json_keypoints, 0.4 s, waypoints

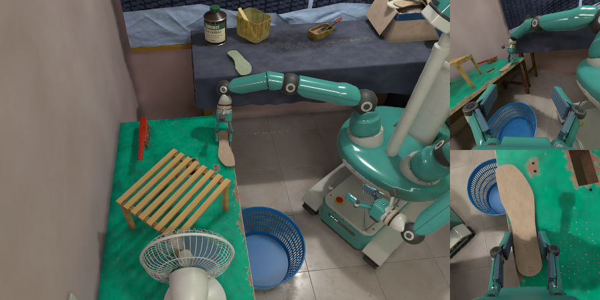R 570 -550 543, 34 37 -87, 73 -68 0, 49. L 440 59 662, -5 -100 -7, -96 7 -27, 96. Camera 1303 364 1752, -42 -52 -74, -77 64 -1
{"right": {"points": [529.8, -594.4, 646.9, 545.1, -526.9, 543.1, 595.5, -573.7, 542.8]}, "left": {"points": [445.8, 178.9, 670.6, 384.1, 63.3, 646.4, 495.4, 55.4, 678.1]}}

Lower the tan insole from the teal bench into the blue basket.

{"right": {"points": [514.4, -565.9, 663.0, 533.2, -498.3, 561.3, 576.5, -538.2, 559.9]}, "left": {"points": [445.9, 178.9, 670.6, 384.2, 63.2, 646.4, 495.4, 55.4, 678.1]}}
